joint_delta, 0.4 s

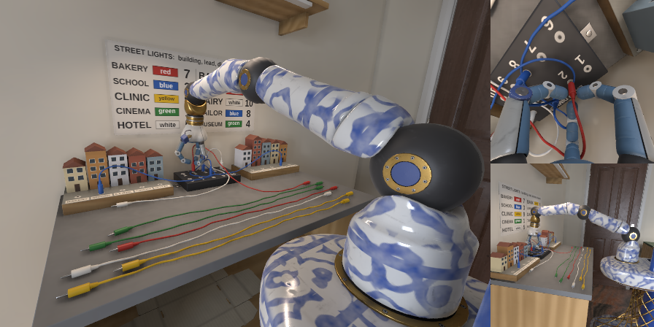R joints -4 63 -2 37 1 73 -15, 731 44 64, 13 0 -99, 94 32 12, 17, tips 0 -17 132, 14 8 132, -14 8 132. Torso joints 492. Base. Camera -44 341 279, 80 -55 -25, -56 -83 4

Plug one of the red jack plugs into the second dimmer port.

R500500500505499493499488t500506500i494497500m506497500 B500500500
